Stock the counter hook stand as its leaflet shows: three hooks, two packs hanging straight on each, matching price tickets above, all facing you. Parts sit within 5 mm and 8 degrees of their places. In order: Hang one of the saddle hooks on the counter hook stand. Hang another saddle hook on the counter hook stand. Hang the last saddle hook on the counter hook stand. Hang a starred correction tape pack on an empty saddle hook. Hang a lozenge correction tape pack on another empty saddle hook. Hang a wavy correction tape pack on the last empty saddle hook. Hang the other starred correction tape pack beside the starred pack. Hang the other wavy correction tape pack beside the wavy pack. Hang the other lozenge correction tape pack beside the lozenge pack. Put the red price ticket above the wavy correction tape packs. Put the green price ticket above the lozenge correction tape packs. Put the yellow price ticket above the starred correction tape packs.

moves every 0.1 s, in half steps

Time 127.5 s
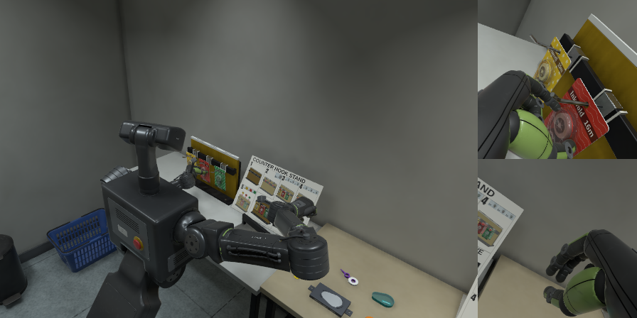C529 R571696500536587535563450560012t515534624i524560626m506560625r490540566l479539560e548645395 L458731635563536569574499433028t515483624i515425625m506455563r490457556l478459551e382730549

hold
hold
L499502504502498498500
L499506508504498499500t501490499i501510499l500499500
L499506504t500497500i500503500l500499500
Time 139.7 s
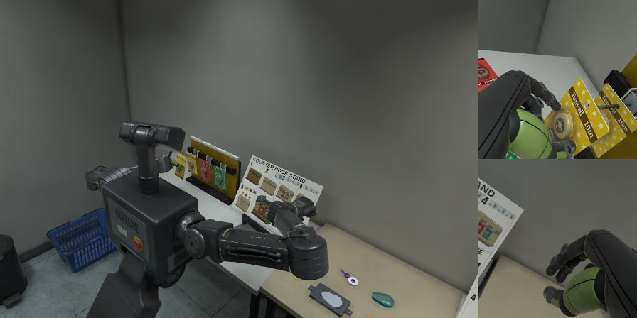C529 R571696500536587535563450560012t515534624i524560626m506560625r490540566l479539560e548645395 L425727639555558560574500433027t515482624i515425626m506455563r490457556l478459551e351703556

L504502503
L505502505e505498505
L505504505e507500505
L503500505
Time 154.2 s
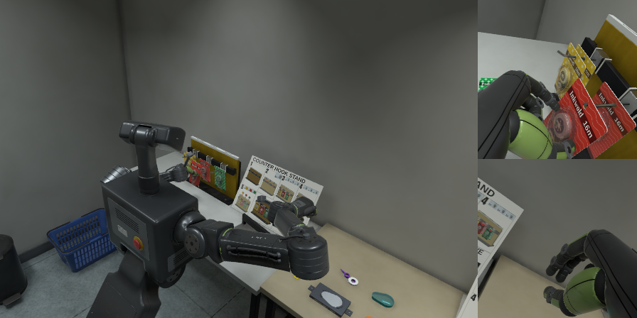C529 R571696500536587535563450560012t515534624i524560626m506560625r490540566l479539560e548644395 L448728622555558561575499434027t515482624i515425625m506455563r490457556l478458551e368715559

L500498500
hold
hold
L501504504502498498500
L507510511507498495500
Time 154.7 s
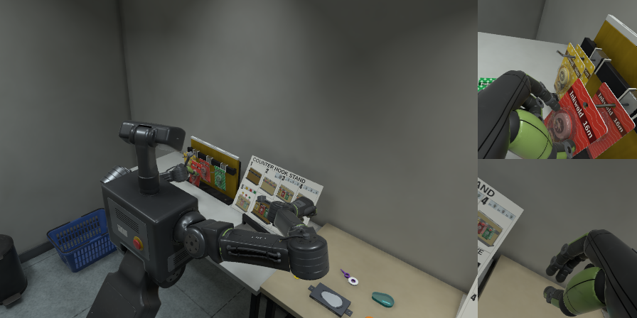C529 R571696500536587535563450560012t515534624i524560626m506560625r490540566l479539560e548644395 L448728623554557562575499434027t515482624i515425625m506455563r490457556l478458551e369715559

L512510514511500491500
L514506516514500488500
L515504520514500488500
L517504523516500486500e514510498
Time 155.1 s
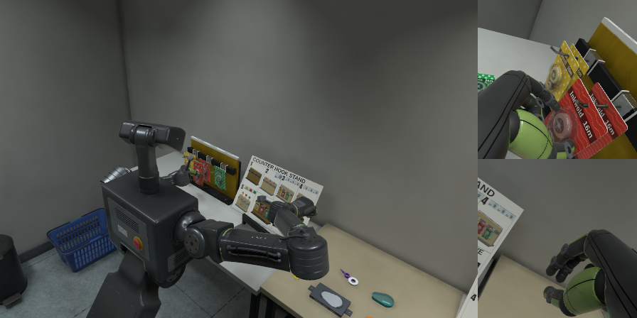C529 R571696500536587535563450560012t515534624i524560626m506560625r490540566l479539560e548644395 L452730627558547566575499434027t514482624i515425625m506455563r490457556l478458551e371718557

L519504521516500486500
L516504518514500488500e518520488
L509502509e512516489
L500500502502500498500
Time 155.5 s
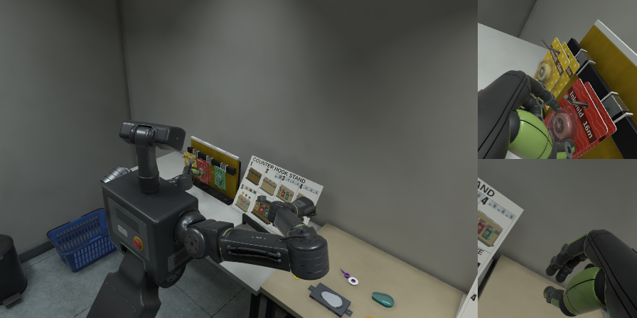C529 R571696500536587535563450560012t515534624i524560626m506560625r490540566l479539560e548644395 L456731631562535570575499434027t514482624i515425625m506455563r490457556l478458551e374721556

hold
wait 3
L498496500
hold
hold
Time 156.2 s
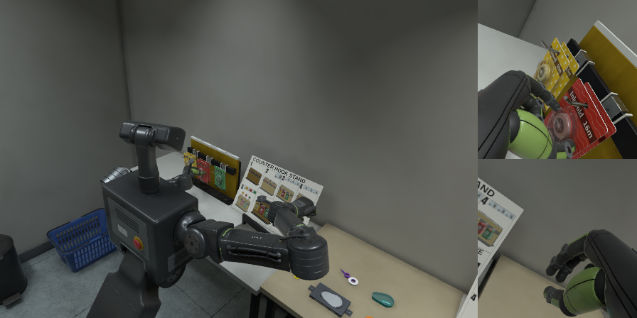C529 R571696500536587535563450560012t515534624i524560626m506560625r490540566l479539560e548644395 L455730631562535570575499434027t514482624i515425625m506455563r490457556l478458551e374721556

hold
L500500498502500498500
L502504498505500497500t501490499i502510499e508516487
L502504498t500497500i500503500
L500500498502500498500t500501500i500499500
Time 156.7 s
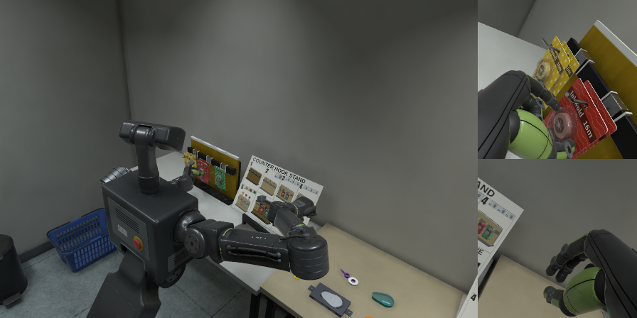C529 R571696500536587535563450560012t515534624i524560626m506560625r490540566l479539560e548644395 L456731631562533571575499434028t515482624i515424626m506455563r490457556l478458551e375723554

Lt500504500i500497500
Lt500505500i500495500
Lt500507500i500493500m500501505r500502504l501502503
Lt500505500i500495500m500502507r500501504l500501503
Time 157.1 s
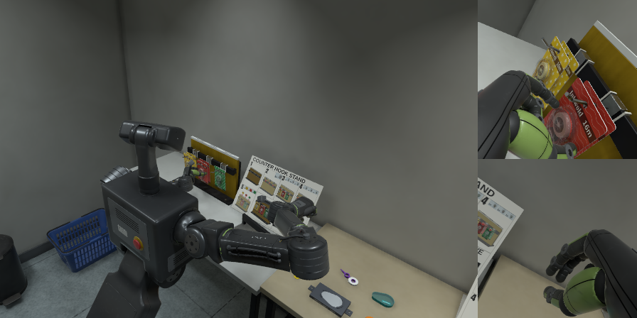C529 R571696500536587535563450560012t515534624i524560626m506560625r490540566l479539560e548644395 L456731631563532571575499434035t515487624i515419626m506456564r490458556l478458551e375724554

Lt500502500i500498500m500501509r500502507l501502505
L496498497m500500506l500501502
L486496486m500499504r500500504l500500502e490508486
L473494474r500500502l501501503e479516473
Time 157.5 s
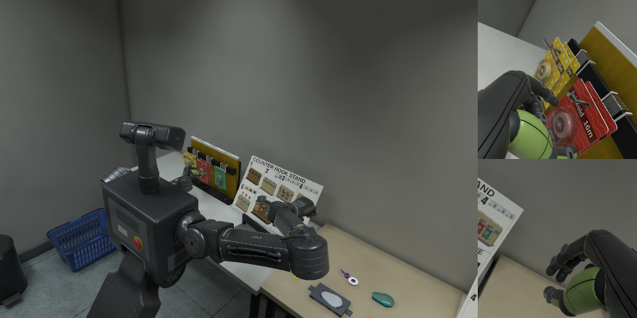C529 R571696500536587535563450560012t515534624i524560626m506560625r490540566l479539560e548644395 L455731630562532571575499434038t515490624i515417626m506457573r490460563l478460556e374724553

L468494465r500500502e474520466
L468494465m500500501r500500502l501501503e476518466
L481496479r500500502e487512478
hold
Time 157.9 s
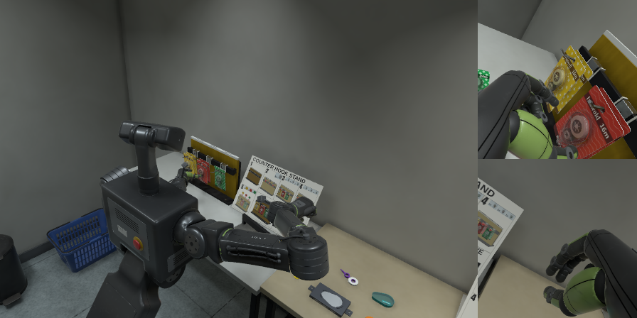C529 R571696499536587535563450560012t515534624i524560626m506560625r490540566l479539560e548645395 L449730624563532571575499434038t515490624i515417626m506456574r490459566l479461559e369728546

hold
hold
hold
Rt500495501i500506501m500497498
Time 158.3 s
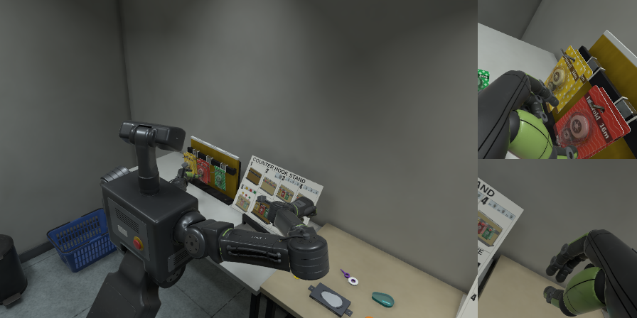C529 R571696500536587535563450560012t515534624i524560626m506560625r490540566l479539560e548644395 L449730624563532571575499434038t515490624i515417626m506456574r490459566l479461559e369728546

Rt499482503i498521503m499487485
Rt500466501i496535501m499482467
Rt500461498i493537497m500489459
Rt501470496i493525495m501498466
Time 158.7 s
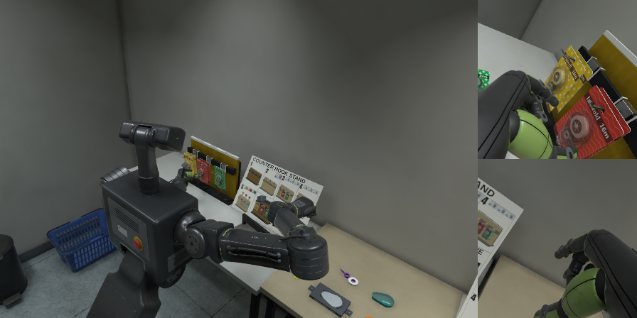C529 R571696500536587535563450560058t515498626i519598626m505542587r490540566l479539560e548644395 L449730624563532571575499434038t515490624i515417626m506456574r490459566l479461559e369728546

Rm501501481
hold
hold
hold
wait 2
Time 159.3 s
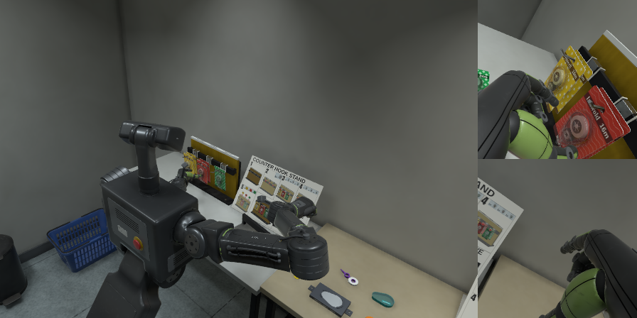C529 R571696500536587535563450560071t515488623i516605624m506543574r490540566l479539560e548644395 L449730624563532571575499434038t515490624i515417626m506456574r490459566l479461559e369728546

R485516508492498497500t500510502i500483502 L489494488501504510500
R472538516484496496500t500512502i500482502 L481488477501508520500
R458558527478498497500t500515501 L481478477502514531500
R452572538476504499500t500511500 L485464480505522539500
